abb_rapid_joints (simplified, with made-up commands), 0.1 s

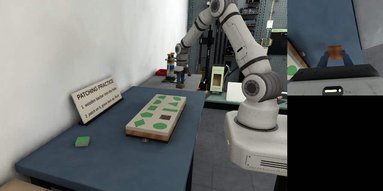R joints 49 33 98 0 49 -29, 422 -418 78, 0 -1 -100, -34 -94 1, 44. Torso joints 572. Base. Camera 294 863 420, 27 -91 -32, -96 -28 -1
MoveAbsJ [49.1,32.7,98.3,-0.3,48.8,-29.1], v10, fine, tool0;
g_MoveTo 43.9;
Set_torso [571.7];
Set_base [0.0,0.0,0.0];

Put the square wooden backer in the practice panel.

MoveAbsJ [45.3,27.1,104.9,-0.3,47.8,-26.9], v300, fine, tool0;
g_MoveTo 40.2;
Set_base [0.2,0.0,0.0];
